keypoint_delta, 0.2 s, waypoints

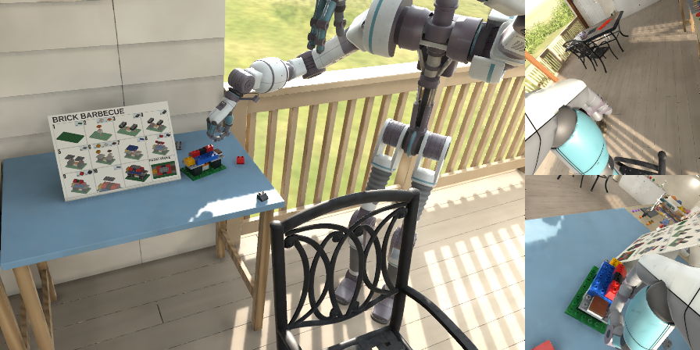R -114 925 1623, 0 100 0, -77 -1 -64, 0, tips 24 51 133, 27 68 135, 8 54 86. L 180 325 1099, 0 100 0, 54 0 84, 119, tips 21 14 152, 30 -130 154, 6 -130 154. Base. Camera 1803, 4 56 83, 100 -7 0

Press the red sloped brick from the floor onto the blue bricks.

R476494486505500503498500498t500502499i500498500m500500500 L500501499i500500500m500500500 B500500500
